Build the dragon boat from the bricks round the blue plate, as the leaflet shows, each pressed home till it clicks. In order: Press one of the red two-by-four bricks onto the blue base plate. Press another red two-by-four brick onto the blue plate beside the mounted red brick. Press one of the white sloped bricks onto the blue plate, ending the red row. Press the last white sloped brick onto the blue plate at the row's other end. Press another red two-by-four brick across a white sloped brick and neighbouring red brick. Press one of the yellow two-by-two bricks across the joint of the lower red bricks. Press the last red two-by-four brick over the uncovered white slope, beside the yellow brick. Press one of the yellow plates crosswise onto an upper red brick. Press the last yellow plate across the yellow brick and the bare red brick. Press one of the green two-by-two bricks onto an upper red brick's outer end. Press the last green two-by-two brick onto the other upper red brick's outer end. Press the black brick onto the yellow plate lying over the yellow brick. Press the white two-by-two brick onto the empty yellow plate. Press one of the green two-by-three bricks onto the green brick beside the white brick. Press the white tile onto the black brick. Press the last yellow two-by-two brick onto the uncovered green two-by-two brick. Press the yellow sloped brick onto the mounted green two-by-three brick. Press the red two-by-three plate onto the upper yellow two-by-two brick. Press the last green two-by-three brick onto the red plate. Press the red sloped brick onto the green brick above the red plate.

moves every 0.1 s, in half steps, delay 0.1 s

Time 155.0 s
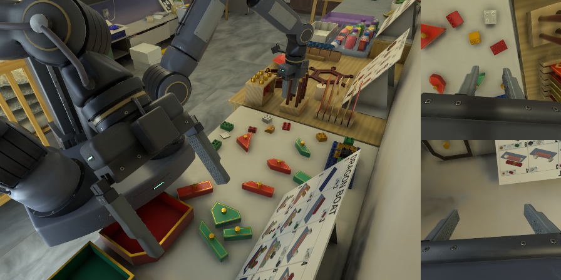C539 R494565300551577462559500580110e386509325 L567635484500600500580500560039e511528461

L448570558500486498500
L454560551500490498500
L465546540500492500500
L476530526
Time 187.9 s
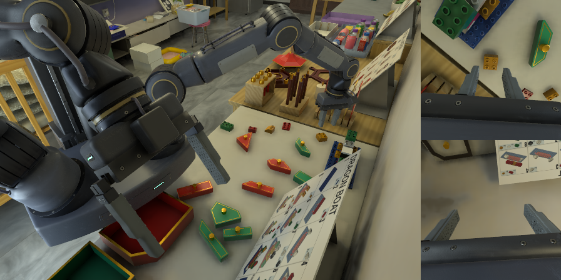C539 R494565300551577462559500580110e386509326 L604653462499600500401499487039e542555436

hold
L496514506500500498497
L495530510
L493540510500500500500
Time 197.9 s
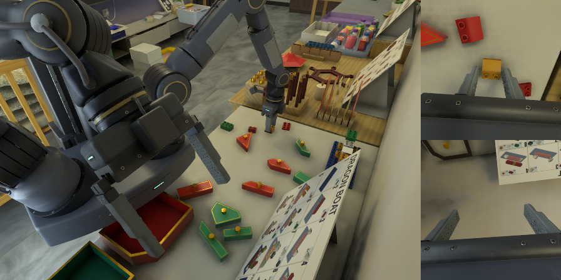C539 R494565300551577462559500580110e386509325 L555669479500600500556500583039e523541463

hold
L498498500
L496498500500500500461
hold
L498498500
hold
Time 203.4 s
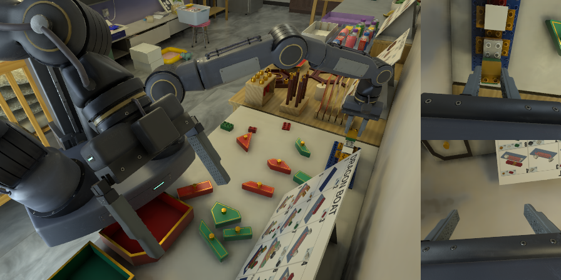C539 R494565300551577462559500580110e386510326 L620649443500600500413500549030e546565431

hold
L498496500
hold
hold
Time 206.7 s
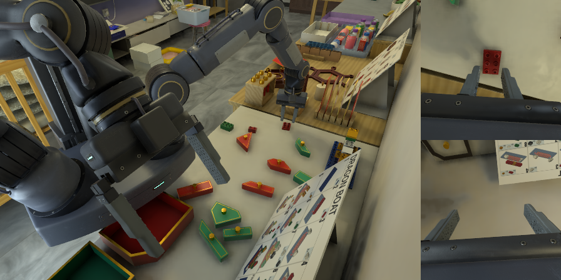C539 R494565300551577462559500580110e386509325 L575668487500600500406500535035e534550454

L498526500
L498512500
L498504500
hold
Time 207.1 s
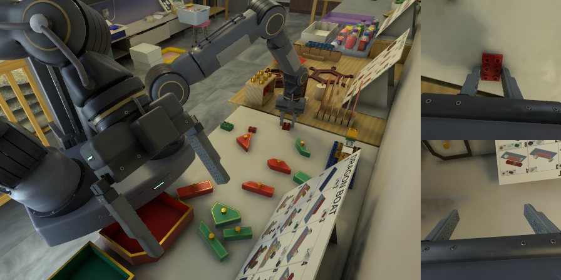C539 R494565300551577462559500580110e386509326 L575672487500600500406500535035e535553455

L498498498500500500465
hold
hold
hold
hold
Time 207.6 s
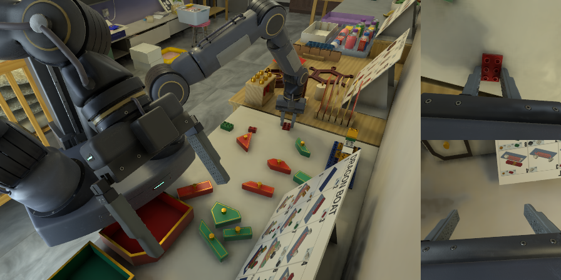C539 R494565300551577462559500580110e386509326 L575672487500600500406500535031e535553455

hold
L498476500
L498450500
L500428494500502500500
L503420484500504500500
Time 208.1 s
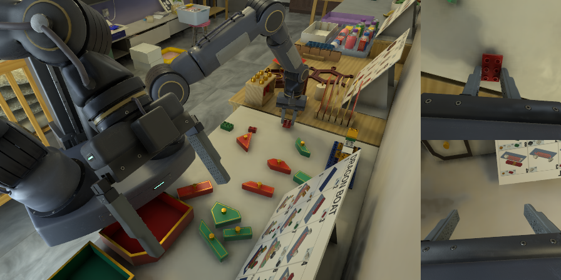C539 R494565300551577462559500580110e386509326 L575665487500600500406500535031e533547453

L515426455500504500500
L527442426500504500500
L537462404500506502500e499476456
L542472391500508500500
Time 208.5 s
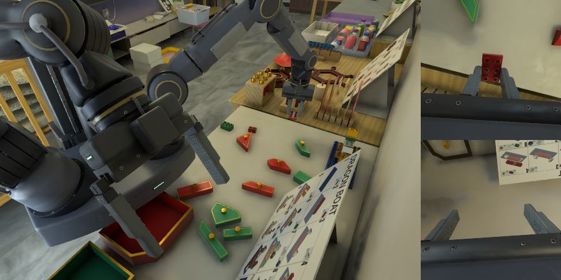C539 R494565300551577462560500580110e386509325 L579651475500600501407500538031e530538445

L544476387500508500500
L544476389500506500500
L544478387498506500500
L544478389498508498500
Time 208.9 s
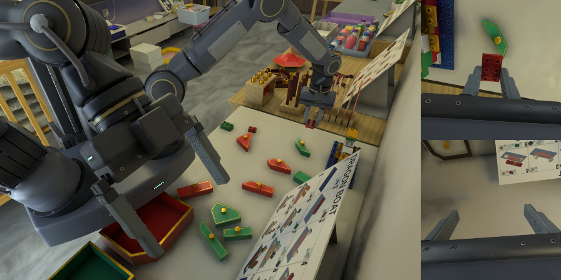C539 R494565300551577462559500580110e386509326 L589646450500600501410499543031e532537433

L544478387500508500500
L544476387500506500500
L540482395500504500500
L534490412498504498500
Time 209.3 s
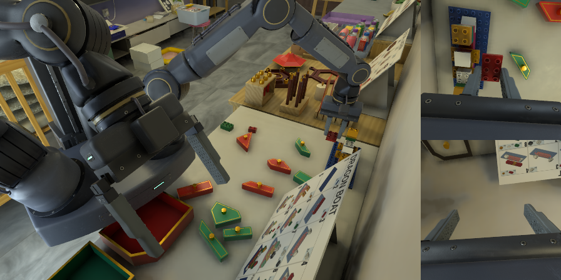C539 R494565300551577462559500580110e386509326 L599641426500600500412499547031e534540422

L522506441498504498500
L510516467
L503514486
hold
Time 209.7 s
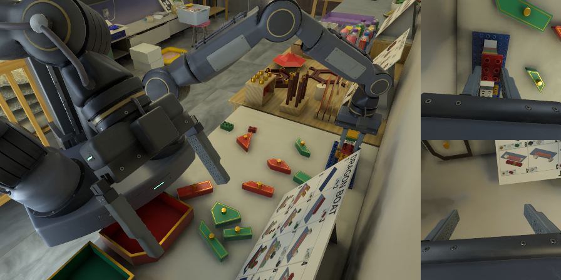C539 R494565300551577462559500580110e386509326 L604643415500600500413500549031e537543417

hold
hold
hold
L498508500
L496518500
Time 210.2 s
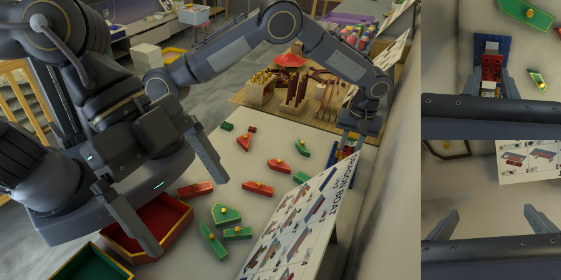C539 R494565300551577462559500580110e386509326 L604644414500600500413500549031e537544417

L496522500
L498518500
L498512500
L498508500
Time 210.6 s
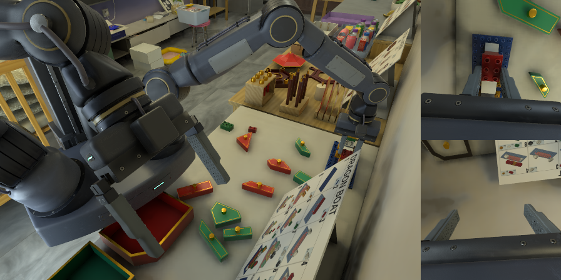C539 R494565300551577462559500580110e386509326 L604649414500600500413500549031e538546417

L498504500
L498502500
L496502500
L496504500
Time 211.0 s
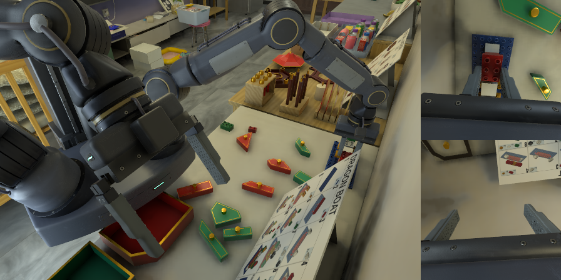C539 R494565300551577462559500580110e386509326 L604650414500600500413500549031e539547417

L498508500
L498514500
L498516500
L498516500
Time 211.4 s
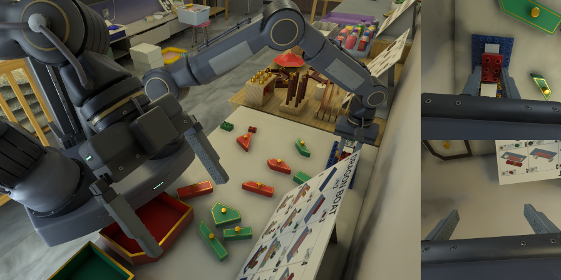C539 R493565300551577462559500580110e386509326 L604651414500600500413500549031e539548417

L498516500
hold
hold
L496506500
L496500500500500500513
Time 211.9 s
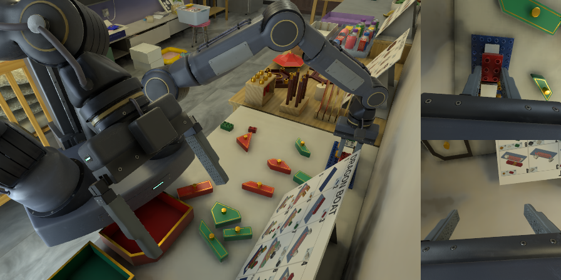C539 R493565299551577462559500580110e386509325 L604651414500600500413500549031e539548417

L496498500
hold
hold
hold
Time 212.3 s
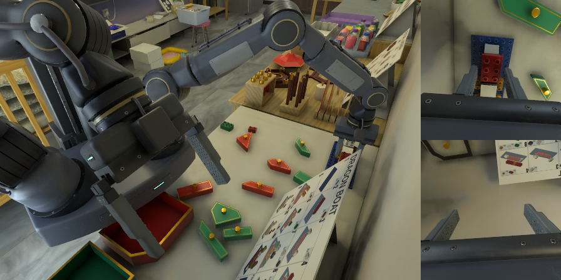C539 R494565300551577462559500580110e386509326 L603651414500600500413500549044e539547417

hold
L498474500
L496450502500502500500
L483436511500510500500
L466440524500520500495
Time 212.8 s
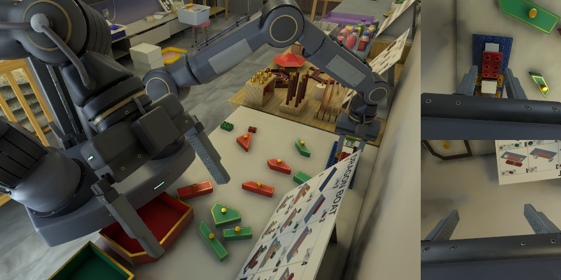C539 R494565300551577462559500580110e385509326 L603644415500600500414500550044e536542418

L441464542500530500500
L420494558500538500500
L404510573500546500500
L396514579500552500500
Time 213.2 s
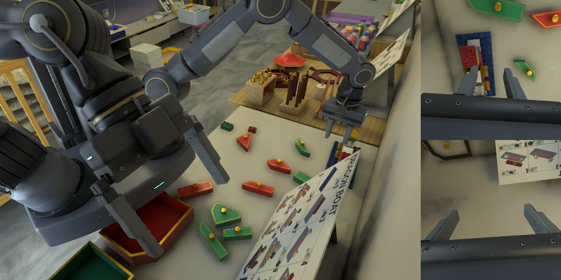C539 R494565300551577462559500580110e386509326 L590639425501600500428501570039e527530427

L392516580500556500500
L392516578502556502500
L394516579502556502500
L396516579500558500500
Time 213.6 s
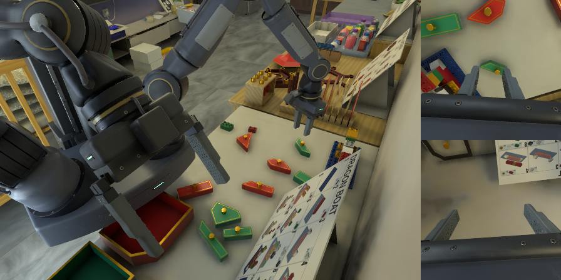C539 R494565300551577462559500580110e386509326 L567643443500600500463500593039e516523439

L394518579500560500500
L392518580500560500500
L394516579500558502500
L394516579502554500500
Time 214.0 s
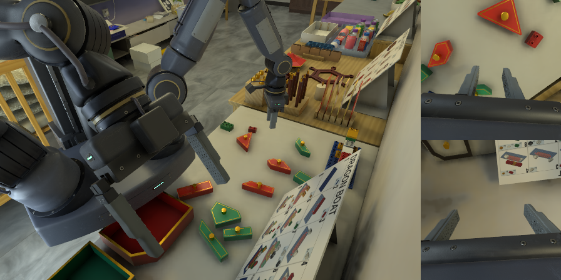C539 R494565300551577462559500580110e386509325 L544647460500600500507500600039e508519449

L394516579502554500500
L392516580500552500500
L402516575500546500500
L413514566502538500500
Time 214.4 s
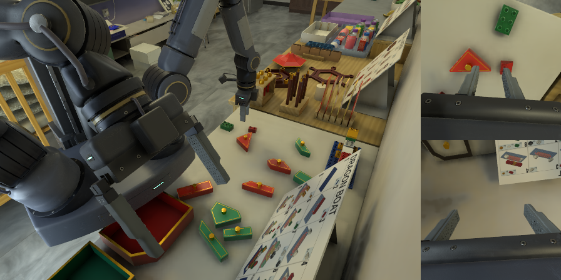C539 R494565300551577462559500580110e386509325 L522651477501600500544500590039e501520458

L432510547502526502500
L454506533500514502500
L477502516500506500500
L492500505
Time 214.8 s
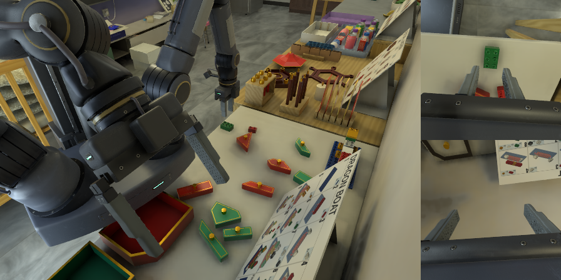C539 R493565300551577462559500580110e386509325 L510653487500600500558500581039e497521463

hold
hold
L502520498
L506542494
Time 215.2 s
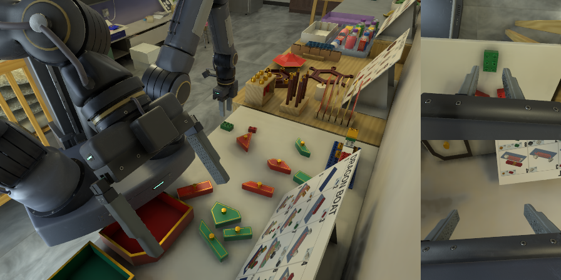C539 R493565300551577462559500580110e386509325 L510655487500600500558500581039e498522465

L506560494
L504564496
L500554498
L498536500
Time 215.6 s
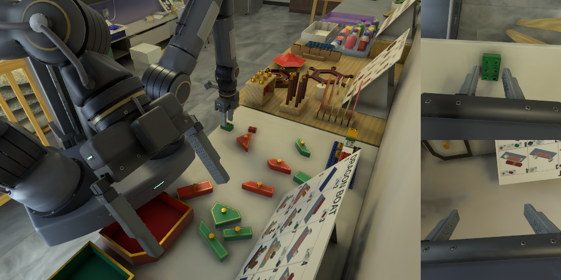C539 R494565300551577462559500580110e386509325 L511668486500600500558500581039e504532473

L498518500
L498504500
hold
L498498498500500500461
L498498500
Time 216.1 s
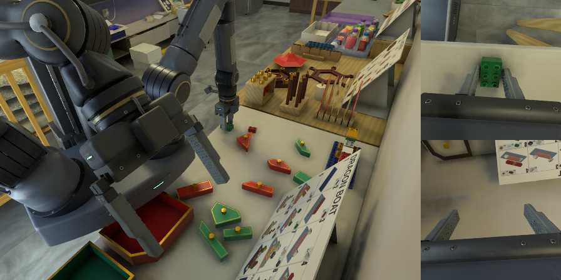C539 R493565300551577462559500580110e386509325 L511670486500600500558500581039e505534475

hold
hold
hold
hold
L498478500
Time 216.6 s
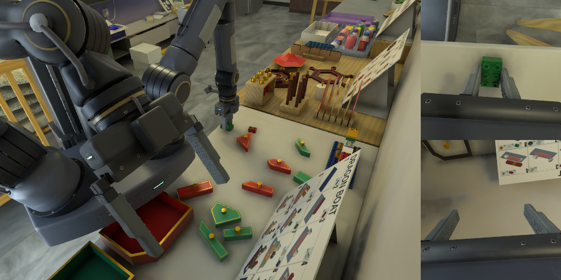C539 R494565300551577462559500580110e386509325 L511670486500600500558500581030e505534475

L500454500500502500500
L502432496500510500500
L511422489500518500500
L534428470500524500500
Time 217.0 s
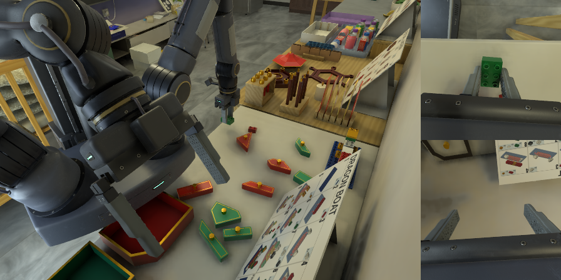C539 R493565300551577462559500580110e386509325 L512657485500600500564500577030e500523465

L558446450500530500500
L579466437500534500500
L589480430500538500500
L596484425500542500500
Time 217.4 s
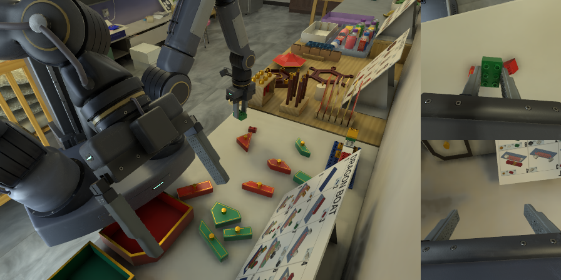C539 R493565300551577462559500580110e386509325 L528649472500600501581500558030e501518455

L596486425498542500500
L594486425498544500500e527512494
L594486425500546498500
L596484425500546498500
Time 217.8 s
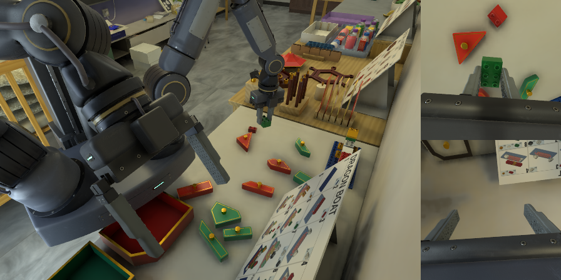C539 R494565300551577462559500580110e386509325 L550646455500600501596500528030e508521452

L594484425498544500500
L594484425498544500500
L594484425500546498500
L594484425500544498500
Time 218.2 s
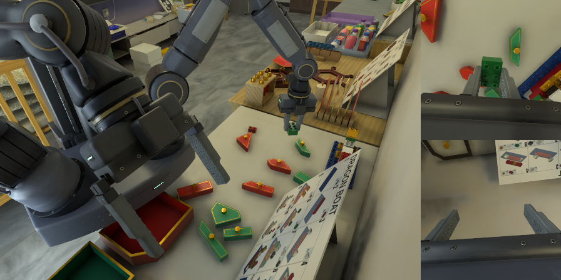C539 R494565300551577462559500580110e386509325 L570643439499600500600501494030e518527449

L594484425500542498500
L594484425500540498500
L592484426500538498500
L583490434500532500500
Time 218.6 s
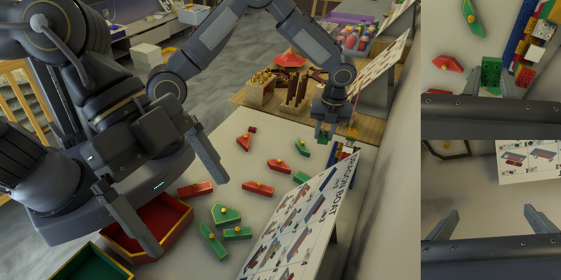C539 R494565300551577462559500580110e386509326 L591639422500600501593500464030e530537443

L570498443498526500500
L547510461498518498500
L523518482500510498500
L508512495
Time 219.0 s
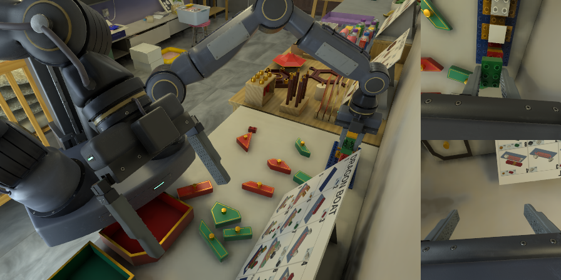C539 R494565300551577462559500580110e386509326 L602642413500600500587500451030e537546438

L500504498
hold
hold
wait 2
L498510500
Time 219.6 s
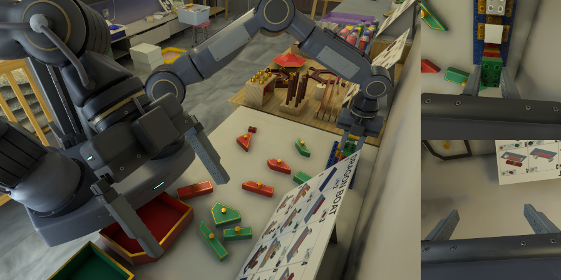C539 R494565300551577462559500580110e386509326 L603642413500600500587500451030e538547438

L498520500
L498518500
L496508500
L496504500
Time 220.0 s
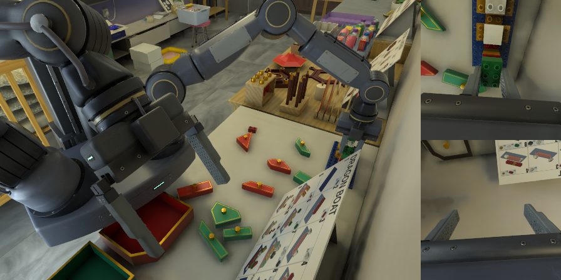C539 R494565300551577462559500580110e386509326 L603646413500600500587500451030e539549437

L498504500
hold
L498502502
L498508502
L498516502
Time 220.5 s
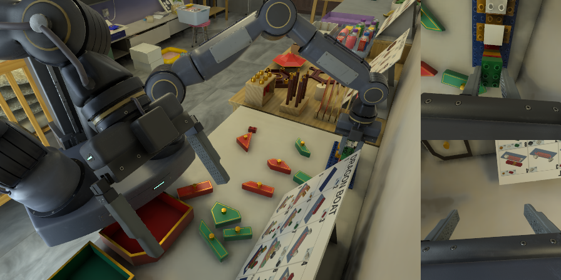C539 R493565300551577462559500580110e386509326 L603647413500600500587500451030e539549437

L496520502
L496522500
L498518500
hold
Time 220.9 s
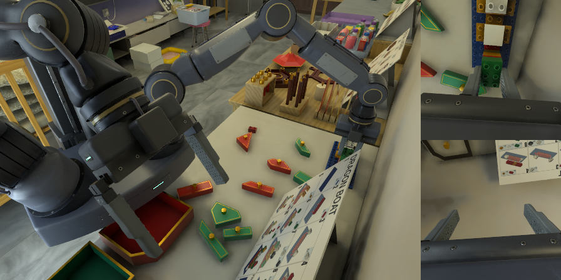C539 R493565300551577462559500580110e386509325 L603648413500600500587500451030e540550437

hold
L498508502
L496498502500500500514
hold
L496496500
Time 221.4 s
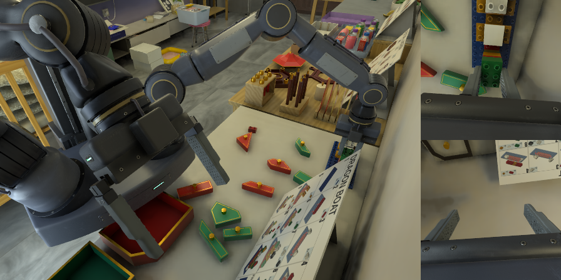C539 R494565299551577462559500580110e386509325 L603648413500600500587500451030e539550437

L498496500
L498496500
hold
hold
L498474500
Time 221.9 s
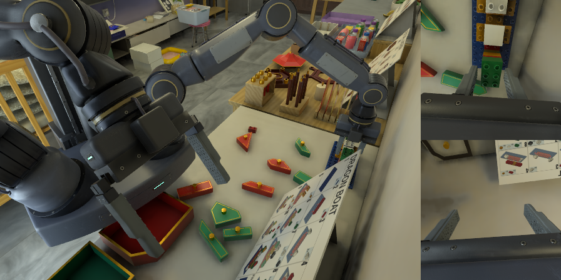C539 R494565300551577462559500580110e386509326 L603648413500600500587500451044e539550437

L496452502
L489440509500498500500
L476442520500498500495
L457464541500496500500
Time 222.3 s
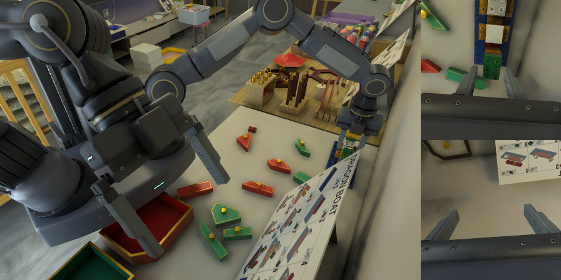C539 R494565300551577462559500580110e386509326 L602638414500600500587500451044e535542439

L441494562500496500500
L428514577500496500500e457464547
L418520586500494500500
L414522586500494500500
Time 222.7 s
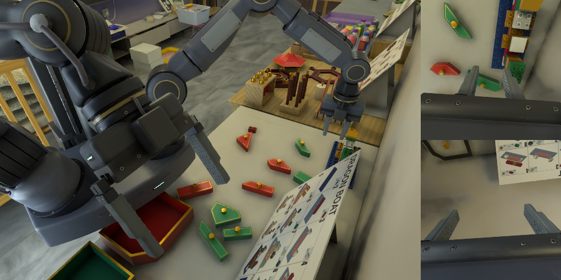C539 R494565300551577462559500580110e386509326 L589638428500600500589500454039e525533448

L411524590500494500500
L416524586500494500500
L415524588500494502500
L413524590500494502500
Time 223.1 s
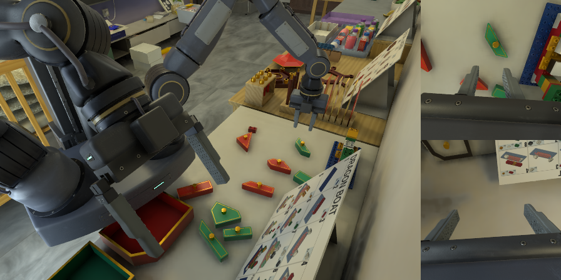C539 R494565300551577462559500580110e386509325 L570643447500600500591500458039e515527455

L413524590500494500500
L413524590500494500500
L416522586500494500500
L422520579500494500500
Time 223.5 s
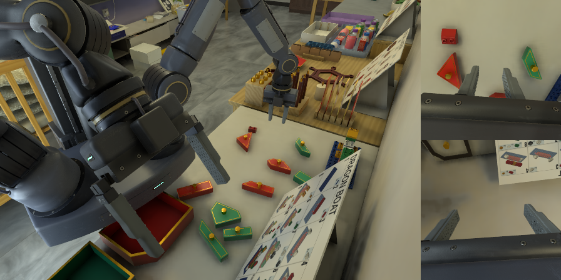C539 R494565300551577462559500580110e386509325 L552649467500600500593500462039e508525461

L433518567
L448514552500498500500
L463508537
L483502517
